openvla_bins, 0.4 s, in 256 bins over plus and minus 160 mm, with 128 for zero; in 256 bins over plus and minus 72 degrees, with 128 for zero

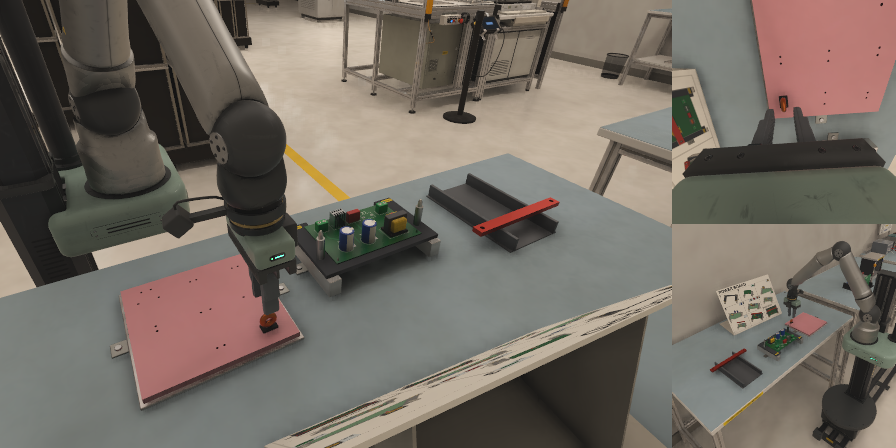R -96 97 533, -2 83 56, -51 -49 71, 27. Base. Camera 460, 2 -83 -56

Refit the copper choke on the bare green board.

128 132 130 128 128 128 62 128 128 128
